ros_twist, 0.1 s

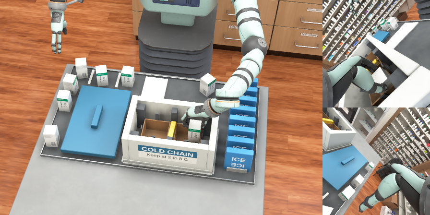R 412 -372 258, 0 0 -100, 100 0 0, 81, tips 13 -10 103, 18 89 104, 3 90 105. L 604 139 115, 0 -1 -100, 2 100 -1, 37, tips 13 -14 105, 18 -63 106, 4 -64 106. Base. Camera 1768 199 1579, -64 -10 -76, -15 99 0

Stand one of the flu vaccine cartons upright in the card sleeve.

right_twist: {linear: {x: 0.000, y: 0.000, z: 0.000}, angular: {x: 0.00, y: 0.00, z: 0.00}}
right_gripper: {position: 0.081}
right_thumb: {thumb_x: 0.000, thumb_y: 0.000, thumb_z: 0.000}
right_index: {index_x: 0.000, index_y: 0.000, index_z: 0.000}
right_middle: {middle_x: 0.000, middle_y: 0.000, middle_z: 0.000}
left_twist: {linear: {x: 0.001, y: 0.001, z: -0.038}, angular: {x: 0.00, y: 0.00, z: 0.00}}
left_gripper: {position: 0.022}
left_thumb: {thumb_x: 0.000, thumb_y: 0.000, thumb_z: 0.000}
left_index: {index_x: 0.000, index_y: 0.000, index_z: 0.000}
left_middle: {middle_x: 0.000, middle_y: 0.000, middle_z: 0.000}
cmd_vel: {linear: {x: 0.000, y: 0.000}, angular: {z: 0.00}}
